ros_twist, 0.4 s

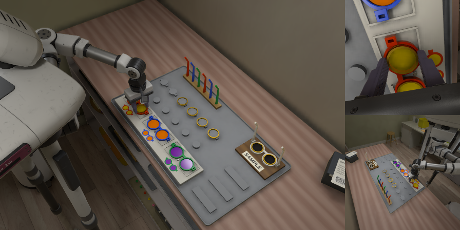R 585 -38 42, 0 0 -100, -94 33 0, 47. Base. Camera -111 -735 1134, 52 39 -76, 59 -81 -1

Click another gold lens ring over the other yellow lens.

twist: {linear: {x: 0.000, y: 0.000, z: 0.004}, angular: {x: 0.00, y: 0.00, z: 0.00}}
gripper: {position: 0.052}
cmd_vel: {linear: {x: 0.000, y: 0.000}, angular: {z: 0.000}}
